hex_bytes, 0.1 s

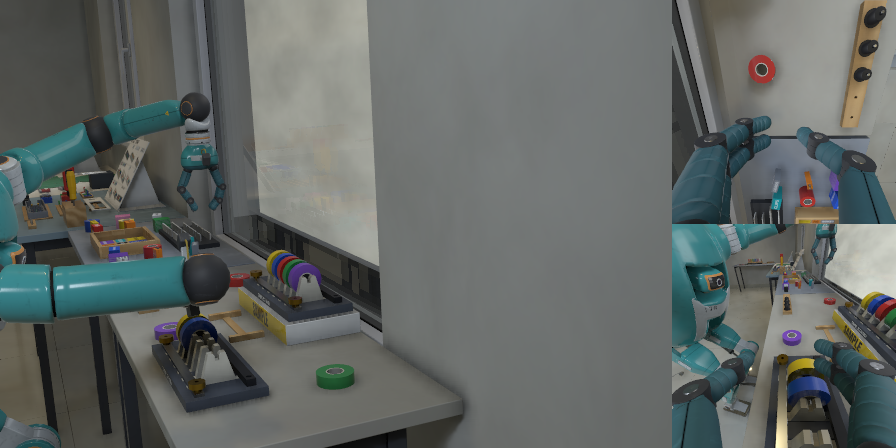R -289 346 1299, -38 31 87, 92 -1 40, 66, tips 0 -42 145, 12 41 146, -12 41 147. L -341 293 1928, -1 100 1, -94 0 -33, 28, tips 0 23 145, 12 -22 147, -12 -22 147. Base. Camera 487, -1 18 98, 100 6 0

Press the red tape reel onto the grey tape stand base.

80080080080080080079A800800800800800800800800800800800800800800800C9680080080080080080080080080086888387B
